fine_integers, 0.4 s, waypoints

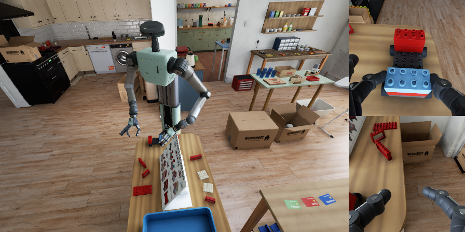R 461 -37 919, 70 44 -57, 55 -84 3, 47, tips 0 -33 144, 23 102 129, 0 31 146, -23 102 129. L 334 168 869, 47 -68 -56, -83 -56 -2, 57, tips 0 40 144, 23 -77 145, 0 -35 146, -23 -79 145. Base. Camera 1146 782 1883, -69 -40 -61, -48 88 -3
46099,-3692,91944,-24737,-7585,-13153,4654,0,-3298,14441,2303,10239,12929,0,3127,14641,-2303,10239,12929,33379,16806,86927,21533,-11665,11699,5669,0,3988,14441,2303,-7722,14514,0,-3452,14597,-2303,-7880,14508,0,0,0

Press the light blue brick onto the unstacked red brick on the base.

46075,-3680,91932,-24733,-7656,-13167,4715,0,-3334,14433,2303,10285,12959,0,3098,14632,-2303,10285,12959,33339,16807,86763,21580,-11763,11706,5885,0,4101,14447,2303,-7732,14507,0,-3509,14656,-2303,-7870,14515,-44,15,0
